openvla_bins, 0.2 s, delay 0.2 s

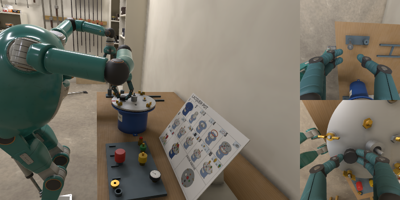R -148 -21 1025, -8 93 37, 100 10 -1, 30, tips 0 -24 146, 12 22 147, -12 23 147. L -304 -259 1429, -9 93 37, 97 -1 26, 34, tips 0 26 145, 12 -25 147, -12 -25 146. Base. Camera 561, 9 -93 -37

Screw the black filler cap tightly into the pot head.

128 128 128 126 149 137 22 128 131 125 128 125 127 128 125 126 128 128 128 128 128 128 69 128 128 128 128 128 128 128 128 128 128 128 128
